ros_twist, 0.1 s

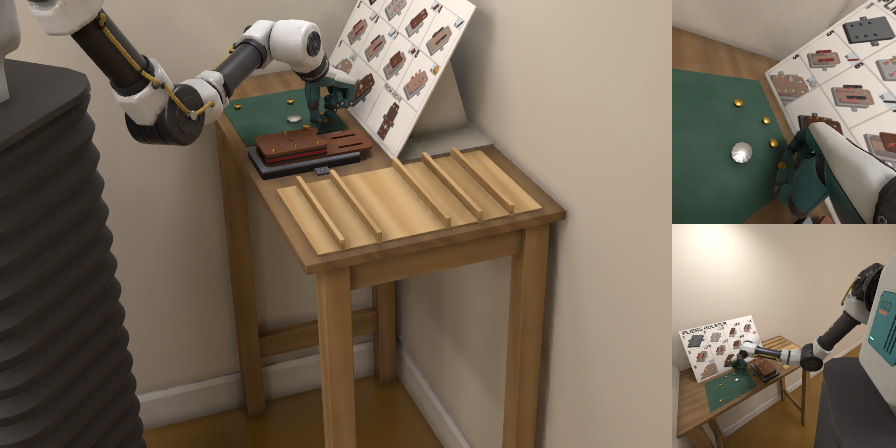R 576 -315 4, 0 0 -100, 99 -11 0, 2, tips 17 34 106, 18 57 109, 6 43 68, -10 40 61, -21 40 55. Base. Camera -1104 -1148 851, 78 38 -50, 42 -91 -4

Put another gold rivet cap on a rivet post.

twist: {linear: {x: -0.024, y: -0.002, z: 0.126}, angular: {x: 0.00, y: 0.00, z: 0.18}}
gripper: {position: 0.000}
thumb: {thumb_x: 0.000, thumb_y: 0.000, thumb_z: 0.000}
index: {index_x: 0.000, index_y: 0.000, index_z: 0.000}
middle: {middle_x: 0.000, middle_y: 0.000, middle_z: 0.000}
ring: {ring_x: 0.001, ring_y: 0.006, ring_z: -0.009}
little: {little_x: 0.000, little_y: 0.000, little_z: 0.000}
cmd_vel: {linear: {x: 0.000, y: 0.000}, angular: {z: 0.00}}
